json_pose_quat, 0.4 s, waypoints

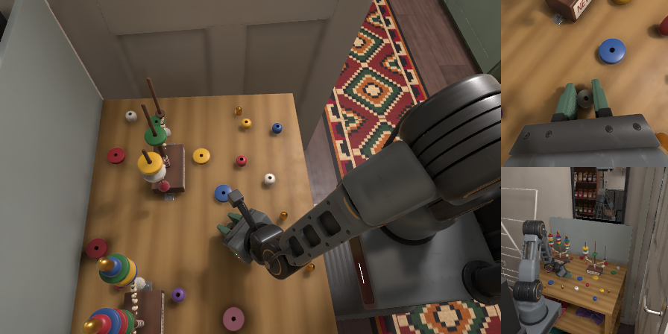R 466 -2 25, 50 -50 -71, -71 -71 0, 26. Base. Camera 478 187 716, -9 -43 -90, -99 9 6
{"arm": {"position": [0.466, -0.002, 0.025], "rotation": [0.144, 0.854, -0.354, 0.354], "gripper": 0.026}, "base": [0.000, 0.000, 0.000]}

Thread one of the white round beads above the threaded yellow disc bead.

{"arm": {"position": [0.478, -0.008, 0.071], "rotation": [0.146, 0.852, -0.358, 0.353], "gripper": 0.000}}
